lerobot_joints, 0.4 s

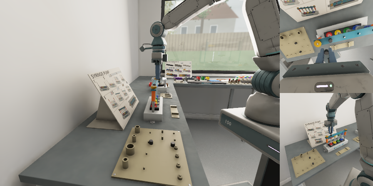R joints 14 19 -22 101 8 63 -11, 462 -253 235, -1 1 -100, -48 -88 -1, 15. Torso joints 490. Camera 679 421 338, -17 -95 -26, -98 18 -1
{"j1.pos": 14.3, "j2.pos": 18.8, "j3.pos": -22.3, "j4.pos": 100.7, "j5.pos": 8.2, "j6.pos": 62.7, "j7.pos": -10.8, "grip.pos": 14, "t1.pos": 490.4}

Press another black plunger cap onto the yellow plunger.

{"j1.pos": 23.3, "j2.pos": 25.4, "j3.pos": -21.6, "j4.pos": 93.0, "j5.pos": 9.9, "j6.pos": 64.0, "j7.pos": -26.9, "grip.pos": 0, "t1.pos": 490.5}
